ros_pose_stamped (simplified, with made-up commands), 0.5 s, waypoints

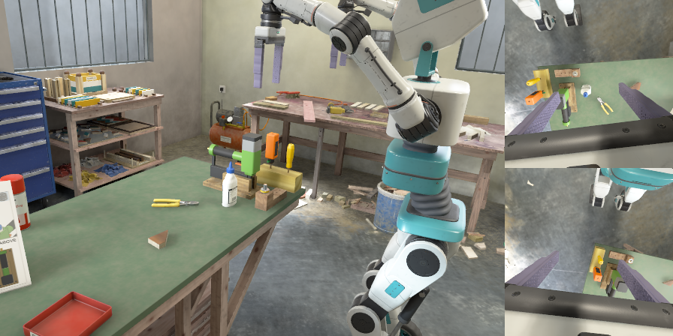R 399 -179 1278, 1 0 -100, 0 100 0, 128. L 512 233 1241, 0 0 -100, 0 100 0, 128. Base. Camera -29 1433 1429, 41 -85 -35, -89 -45 5
right_pose: {position: {x: 0.3989, y: -0.1792, z: 1.2783}, orientation: {x: 0.001, y: 1.000, z: 0.001, w: 0.003}}
right_gripper: {position: 0.1280}
left_pose: {position: {x: 0.5121, y: 0.2327, z: 1.2409}, orientation: {x: 0.000, y: 1.000, z: 0.000, w: 0.002}}
left_gripper: {position: 0.1280}
base: {forward: 0.0000, left: 0.0000, turn_left: 0.000}

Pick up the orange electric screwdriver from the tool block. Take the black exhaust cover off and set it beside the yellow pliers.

right_pose: {position: {x: 0.4027, y: -0.1794, z: 1.2768}, orientation: {x: 0.001, y: 1.000, z: 0.001, w: 0.000}}
left_pose: {position: {x: 0.5155, y: 0.2327, z: 1.2389}, orientation: {x: 0.000, y: 1.000, z: 0.000, w: 0.000}}
base: {forward: 0.1142, left: -0.0016, turn_left: -0.025}
